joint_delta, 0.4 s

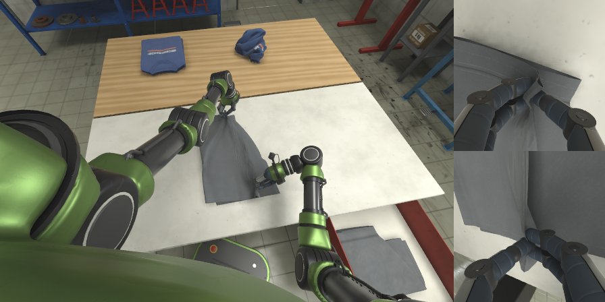R joints -10 8 86 68 -112 85, 417 -1 871, -25 41 -88, 47 -74 -48, 0, tips 0 -5 145, 12 3 148, -12 4 147. L joints 5 48 30 22 -62 117, 734 270 853, -11 22 -97, 63 -74 -24, 0, tips 0 6 146, 12 -5 147, -12 -5 147. Torso joints 675. Base. Head 20 60. Camera 98 24 1664, 46 17 -87, 34 -94 0

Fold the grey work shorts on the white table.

R544519433454497429500t500532478i500472483m500475485 L478490481503591504501t500467478i500525485m500526484 B500500500
